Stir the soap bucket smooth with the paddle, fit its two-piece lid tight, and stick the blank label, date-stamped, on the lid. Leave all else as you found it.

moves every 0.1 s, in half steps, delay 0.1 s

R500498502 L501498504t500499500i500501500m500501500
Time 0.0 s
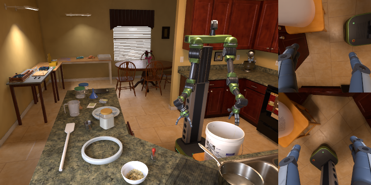C520 R616738667499599490408503539126t500425646i512574647m488574647e645666752 L737726666492599491497508600126t500575645i512426647m488426647e752644736

R510490500 L509496502498492502500t500491500i500509500m500509500
R522476497498498500500 L521496502497482505500t500488500i500512500m500512500
R544458495498496500500 L540494498491464508500t500489500i500511500m500511500
R562442491496494501500 L558490496488450511500t500489500i500511500m500511500
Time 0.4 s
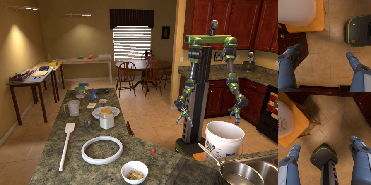C520 R618735666499599489408503538126t500425646i512574647m488574647e646667753 L739725665491599489489510599109t500564646i512438647m488438647e754646737

R580426490494492501500 L574488495486434513500t500489500i500511500m500511500
R593412487492488502500 L586484492483424518500t500489500i500511500m500511500
R601404483490484500500 L599478494481416518500t500489500i500511500m500511500
R605400482488482500500 L611472495482414520500t500489500i500511500m500511500
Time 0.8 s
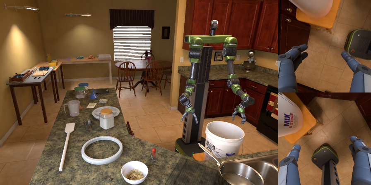C520 R630725664499599487406503534126t500425646i512574647m488574647e649667756 L750724664489597479456514589087t500553646i512449647m488449647e760651744

R607398482484478501500 L625458501482412520500t500489500i500511500m500511500
R607398484482474502500 L632446505482412520500t500489500i500511500m500511500
R609396483480472500500 L634428517481414518500t500489500i500512500m500512500
R607396484480468500500 L628414528481416518500t500499500i500501500m500501500
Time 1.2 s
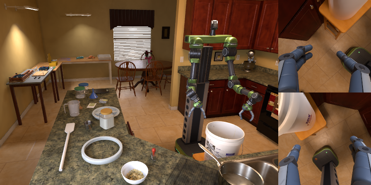C520 R647709660500598478403505522126t500425646i512574647m488574647e652668759 L770717663493593465419515556061t500539646i512462647m488462647e768657755

R607398484478466501500 L615398541483418516500t500490498i500508499m500508499
R607398484476464503500 L599384553483422516500t500495500i500505500m500505500
R605400484474462501500 L577374564485428515500t500491498i500508499m500508499
R603400483474460501500 L558366574484434513500t500481494i500516496m500516496
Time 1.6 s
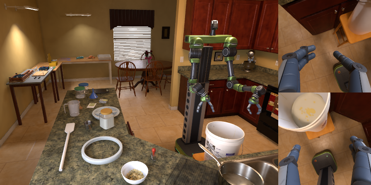C520 R664692657503594467400505503126t500425646i512574647m488574647e653668758 L788701668502589455401510514045t500531645i512469647m488469647e771662768

R595406484474460501500 L538370576488442513500t500501500i500501500m500501500
R587416486476462503500 L523380573490452510500i500496501m500496501
R571430489478468503500 L511398563491462508500
R556446492484474501500 L505420552493472506500
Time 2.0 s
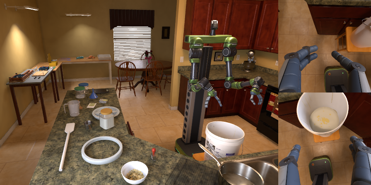C520 R679678654510589455402502481126t500425646i512574647m488574647e654667753 L795681680511587451402502482039t500529645i512472646m488472646e769666779

R538462494488482500500 L501446536496482503500
L500470520498490502500
hold
hold
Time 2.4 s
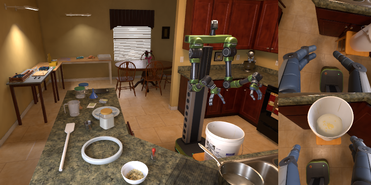C520 R685672652514586451404500472126t500425646i512574647m488574647e655666750 L796672685514586451404500472044t500531645i512470647m488470647e768666783

R500498502
hold
hold
hold
R499498504 L499498504
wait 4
B502499497
B504498491
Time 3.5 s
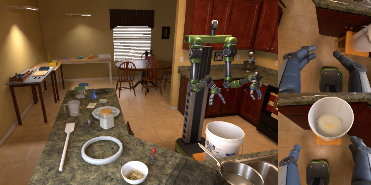C520 R686672653514586451404500471126t500425646i512574647m488574647e655666750 L796672685514586451404500472044t500531645i512470647m488470647e768666784

B507496485
B510494479
B513492473
B516491467
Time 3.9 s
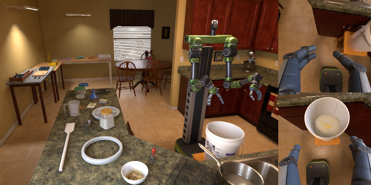C520 R679671651512586450403500475126t500425646i512574647m488574647e652666749 L791672679512586450403499475044t500531645i512470647m488470647e766666778

B518490462
B520488457
B523486451
B525485446
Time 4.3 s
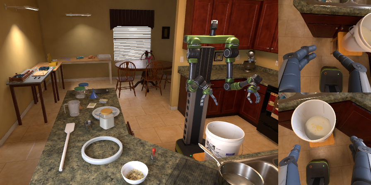C520 R661672645507586449401500486126t500425646i512574647m488574647e645666746 L775672661507586449401500486044t500531645i512470647m488470647e761666763

B527484442
B529482438
B532480433
B533479429
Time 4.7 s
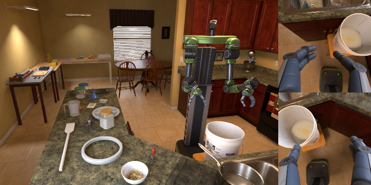C520 R632672642498586449400500503126t500425646i512574647m488574647e633666744 L747672639498586449400499503044t500531645i512470647m488470647e750666740

B534479425
B535478422
B537477420
B538475418
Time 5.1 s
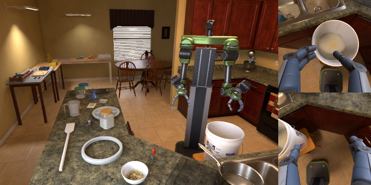C520 R594672644487586450403500524126t500425646i512574647m488574647e617666744 L705672616487586450403500525044t500531645i512470647m488470647e731666715

B539475416
B540474414
B540474412
B540474411
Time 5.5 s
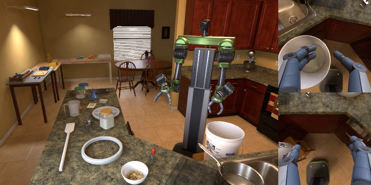C520 R552672657475586455412500547126t500425646i512574647m488574647e599666748 L653672602475586455412500547044t500531645i512470647m488470647e703666692

B540474411
B541474412
B540474413
B540474413
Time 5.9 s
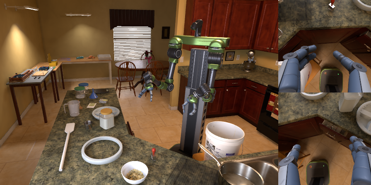C520 R513672681465586463427500569126t500425646i512574647m488574647e582667757 L597672602465586463427500569044t500531645i512470647m488470647e668666676

B539474414
B539475416
B538476418
B537477421
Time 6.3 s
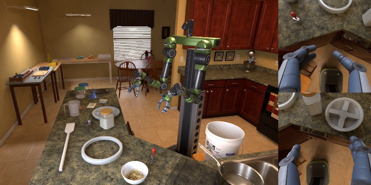C520 R483672713456586473447500585126t500425646i512574647m488574647e568667770 L544672616456586473447500585044t500531645i512470647m488470647e631666670

B535478424
B533479427
B532480430
B530481434
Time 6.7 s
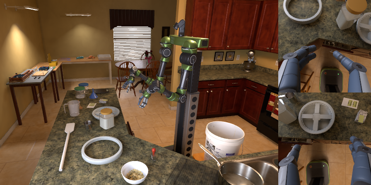C520 R463672748451586483467500594126t500425646i512574647m488574647e559667783 L501672640451586483467500594044t500531645i512470647m488470647e598667672

B529482438
B527484443
B524486448
R504498499 B522487453
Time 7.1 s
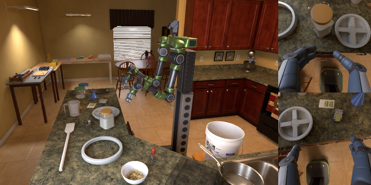C520 R453672779449586492485500599126t500425646i512574647m488574647e554667796 L470672666449586493485500599044t500531645i512470647m488470647e572667680

B520488458
B517490464
B514492469
B512493475
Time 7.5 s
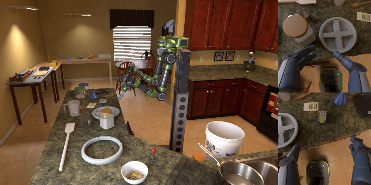C520 R450672803449586499499500600126t500425646i512574647m488574647e552667807 L451672688449586500499500600044t500531645i512470647m488470647e552667689

L504498497 B509495481
B506497487
B503499493
B501501495
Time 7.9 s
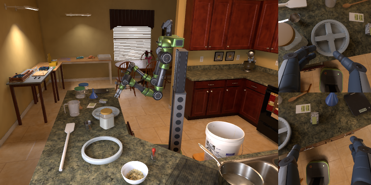C520 R449672812449586502504500600126t500425646i512574647m488574647e552667809 L445672697449586502504500600044t500531645i512470647m488470647e547667692

B499507488
B498515475
B498524461
B498531449
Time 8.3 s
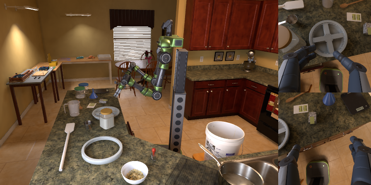C520 R453672816449586505509500600126t500425646i512574647m488574647e556667806 L443672701449586505509500600044t500531645i512470647m488470647e543666689

B497537439
B497542431
B497545426
B497547423
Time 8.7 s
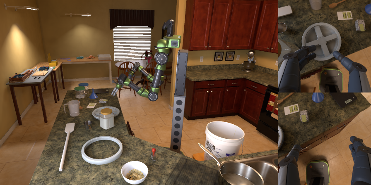C520 R465672821450586513524500597126t500425646i512574647m488574647e564667797 L437672709450586513525500597044t500531645i512470647m488470647e535666683

B497547422
B498545424
B498542429
B497538437
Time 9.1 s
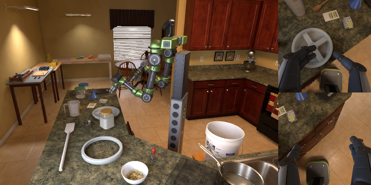C520 R486672826455586525548500588126t500425646i512574647m488574647e577666777 L430672726455586525548500588044t500531645i512470647m488470647e518666676

B497532446
B498525457
B498518470
B499510484
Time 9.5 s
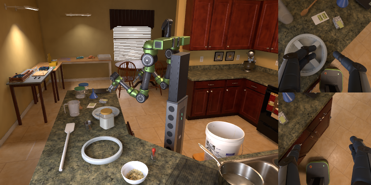C520 R497671827459586531560500580126t500425646i512574647m488574647e580666768 L429672735459586531560499580044t500531645i512470647m488470647e510666674

hold
hold
hold
hold
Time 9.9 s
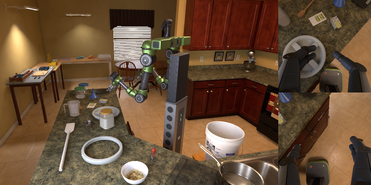C520 R500672828460586532562500579126t500425646i512574647m488574647e581666766 L429672737460586532562500579044t500531645i512470647m488470647e508666674

hold
hold
hold
hold
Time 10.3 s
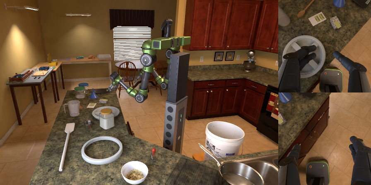C520 R500672828460586532562500579126t500425646i512574647m488574647e581667766 L429672737460586532562500579044t500531645i512470647m488470647e508666673

hold
hold
R506494501502500502500 L495496477502492498500
R510488500503500505500 L484494452503482495500
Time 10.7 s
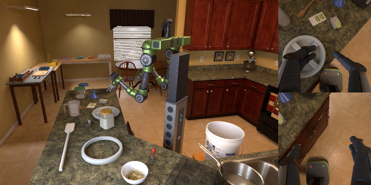C520 R500672828460586532562500579126t500425646i512574647m488574647e581667766 L429672737460586532562500579044t500531645i512470647m488470647e508666673

R514482499506500507500 L470492416505468493500
R514476499508500509500 L461490390506456491500
R513472501508500511500 L451486365508446488500
R511466502511500514500 L445484352509440486500
